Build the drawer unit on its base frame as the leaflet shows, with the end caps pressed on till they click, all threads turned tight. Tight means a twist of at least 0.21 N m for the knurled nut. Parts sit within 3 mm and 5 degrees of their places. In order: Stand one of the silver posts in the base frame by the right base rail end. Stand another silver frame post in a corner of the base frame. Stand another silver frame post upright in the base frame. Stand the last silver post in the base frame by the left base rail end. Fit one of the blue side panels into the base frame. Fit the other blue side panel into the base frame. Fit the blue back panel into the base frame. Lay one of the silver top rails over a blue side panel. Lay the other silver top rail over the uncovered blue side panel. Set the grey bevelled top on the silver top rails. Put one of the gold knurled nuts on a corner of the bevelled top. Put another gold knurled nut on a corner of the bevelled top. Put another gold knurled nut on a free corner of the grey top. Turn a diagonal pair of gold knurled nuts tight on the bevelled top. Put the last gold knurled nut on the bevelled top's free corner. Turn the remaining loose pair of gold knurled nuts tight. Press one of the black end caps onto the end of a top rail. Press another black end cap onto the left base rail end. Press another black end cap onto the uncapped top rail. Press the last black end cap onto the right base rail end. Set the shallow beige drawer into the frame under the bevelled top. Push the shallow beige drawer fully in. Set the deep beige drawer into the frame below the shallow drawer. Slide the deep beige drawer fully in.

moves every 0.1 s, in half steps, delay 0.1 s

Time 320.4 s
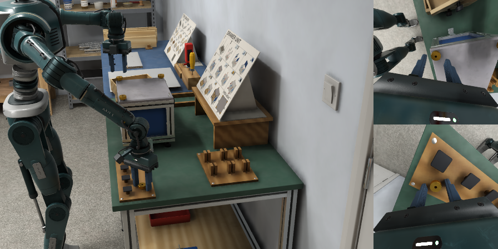C524 R461699574502600501418501557045e399601584 L426640707500600501598500479044e407597778

R500500500500500500460
R500500500500500500464
hold
hold
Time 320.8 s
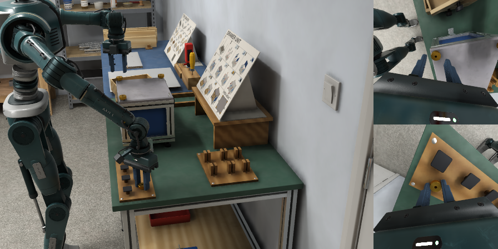C524 R461700574502600501418501557027e399601584 L426640707500600501598500479044e407597778

R500488500500496500500
R501466503500492500500
R504448512500478500500
R506446525500454500500e487470487
R508446536500432500500e492472490
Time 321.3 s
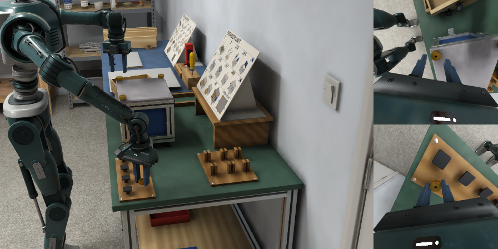C524 R461694575502600501414502551027e397598582 L426640707500600501598500479044e407597778

R509446541500418500500
R510444544499414502500
R512442545499414502500
R512440545500412500500
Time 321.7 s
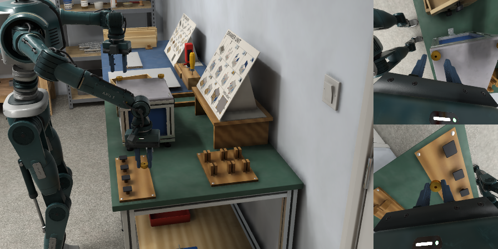C524 R463682583502600500400502498027e395593580 L426640707500600501598500479044e407597778

R510442544502412501500
R510444544500412500500
R512444545500412500500e506482502
R511442547500412500500e510482504
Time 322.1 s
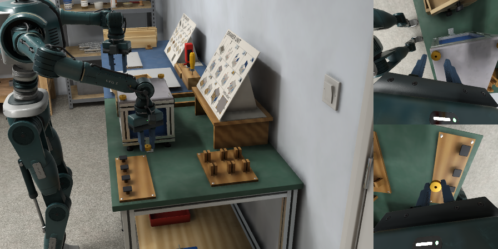C524 R466670592502600501420502440027e394591579 L426640707500600501598500479044e407597778

R511442547499412502500e512482510
R512442545499412502500
R512442545500412500500
R510442544502412501500
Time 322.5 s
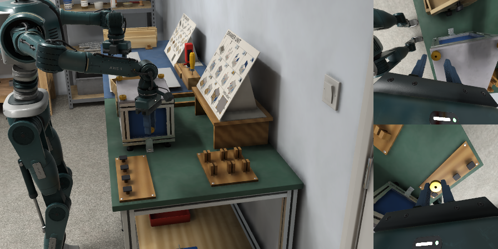C524 R468658602502600501472501404027e396587580 L426640707500600501598500479044e407597778

R510442544500412500500
R512446545500412500500
R512448548500412500500e520478517
R512458552500412500500
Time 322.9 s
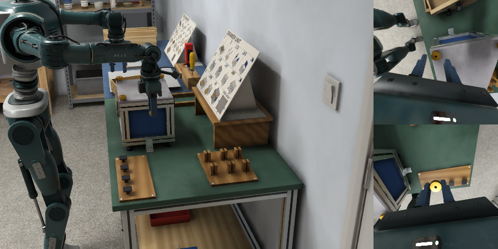C524 R470646611502600501534500406027e399585583 L426640707500600501598500479044e407597778

R513468558500412500500
R514480563499412502500
R517492567500412500500
R517498570500412500500
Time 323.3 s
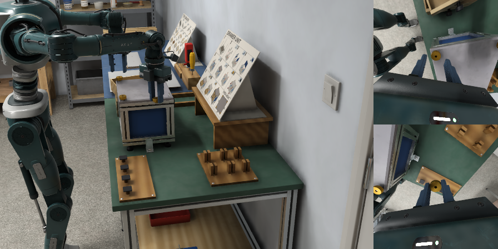C524 R473639623501600501583500445027e405582588 L426640707500600501598500479044e407597778

R517500570500412500500e538494538
R519498571500412500500e537490542
R518500573500412500500e534494543
R516502572501412498500e537498547
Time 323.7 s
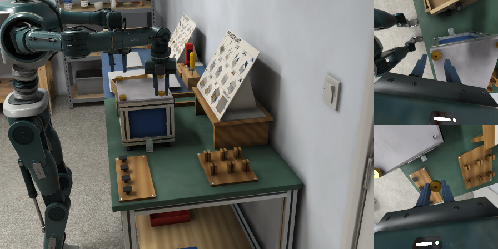C524 R476638638501600502600499505027e413580596 L426640707500600501598500479044e407597778

R518500573501412498500
R517500567500418500500
R514500561500426500500
R512508545500442500500
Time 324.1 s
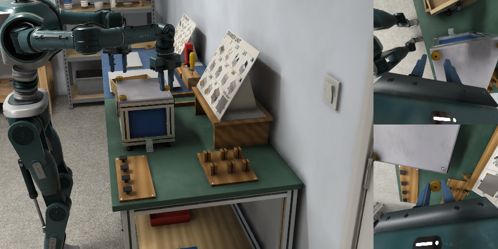C524 R480639653501600502578498562027e421581606 L426640707500600501598500479044e407597778

R506522528500464500500
R503526514501484498500
R502516504501494498500
hold
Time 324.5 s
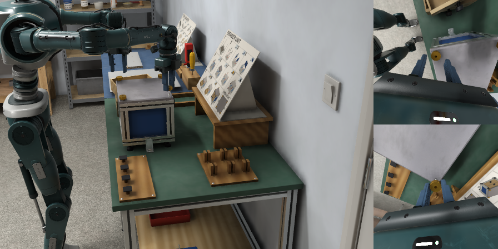C524 R482642660501600502557498582027e424583611 L426640707500600501598500479044e407597778

hold
hold
R500502500
R498506499
R498508499
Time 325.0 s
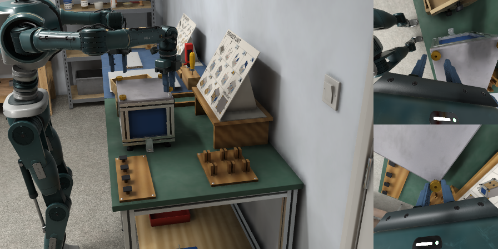C524 R482643660501600502557498582027e424583611 L426640707500600501598500479044e407597778

R500510500
R500510500
R499510502
R500510500
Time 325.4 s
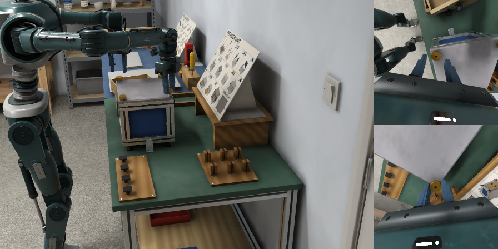C524 R482645660501600502557498582027e424584611 L426640707500600501598500479044e407597778

R500510500
R500506500
hold
hold
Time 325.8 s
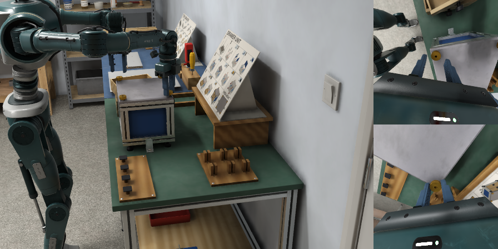C524 R482646660501600502557498582027e424585611 L426640707500600501598500479044e407597778

R500502500500546500500e502490504
R500502500500594500500
R500502500500618500500
R500502500500620500500
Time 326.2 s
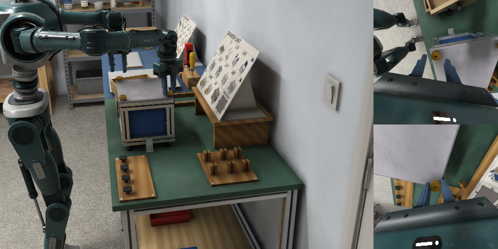C524 R482646660501600502585498552027e424583611 L426640707500600501598500479044e407597778

R500502500500620500500e502492504
R500502500500620500500
R500502500500620500500
R500502500500620500500
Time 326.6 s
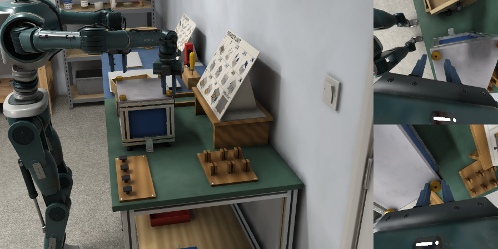C524 R482646660501600502595499469027e424583611 L426640707500600501598500479044e407597778

R500502500500618500500e502494504
R500502500500620500500
R500502500500620500500
R500502500500620500500e502494504
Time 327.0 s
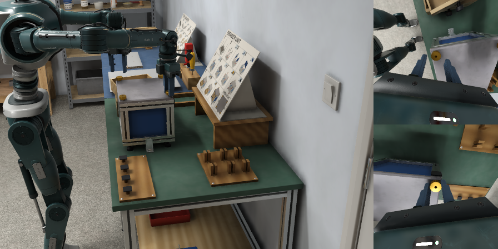C524 R482646660501600502540501408027e424582611 L426640707500600501598500479044e407597778

R500502500500620500500
R500502500500620500500
R500502500500620500500e502494504
R500502500500620500500
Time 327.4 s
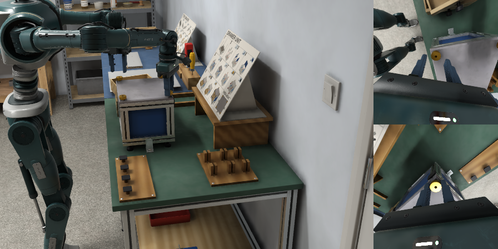C524 R482646660501600502457502410027e424581611 L426640707500600501598500479044e407597778

R500502500500620500500
R500502500500618500500e501492503
R500502500500620500500
R500502500500620500500
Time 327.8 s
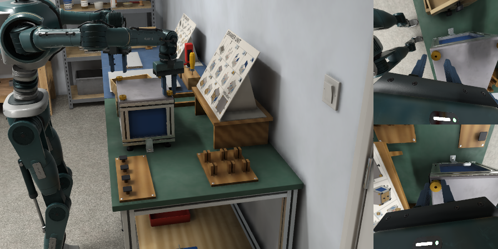C524 R482646660501600502404501473027e424580612 L426640707500600501598500479044e407597778

R500504500500620500500
R500504500500612500500e501492503
R500502500500572500500
hold
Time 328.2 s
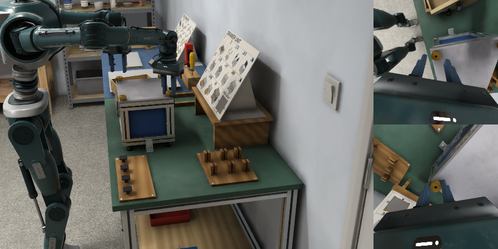C524 R482646660501600502414500551027e424579612 L426640707500600501598500479044e407597778

R500502500500504500500
hold
R500504500500492500510 L500504500
R500502500500454500500 L500518500
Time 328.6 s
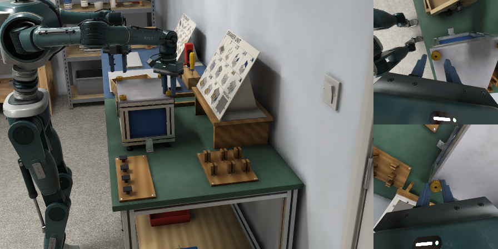C524 R482647660501600502417500555027e424578612 L426640707500600501598500479044e407597778

R502500501500410500500 L500534500
R500498500500388500500 L500540500499500497500
R500498500500384500500e500502500 L500538500
R500500500500384500500 L500524500
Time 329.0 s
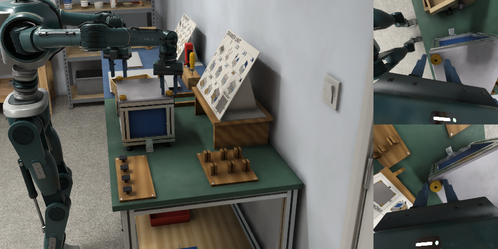C524 R482647660501600502400501497037e424580612 L426646707501600501598499479044e407600779

R502500501500382500500
R500500500500382500500e499506497
R500500500500384500500
R500500500500384500500e500500500
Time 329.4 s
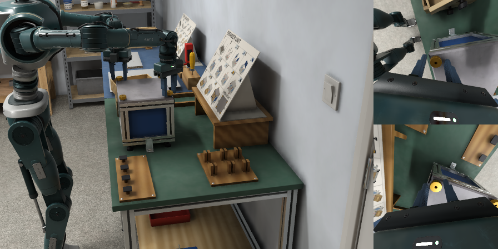C524 R482647660501600502436502423037e424581612 L426648707501600500598499479044e406602779

R500500500500384500500
R500498500500384500500
R500500500500382500500
R500502500500384500500e500502500
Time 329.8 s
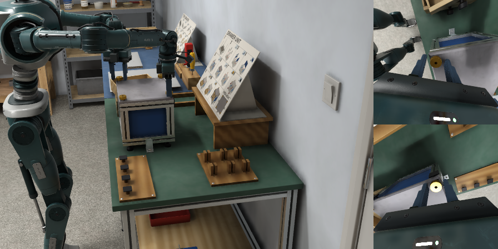C524 R482647660501600502513502401037e424582611 L426648707501600500598499479044e406602779

R500502500500384500500
R500498500500384500500
R500500500500384500500e500502500
R500500500500384500500
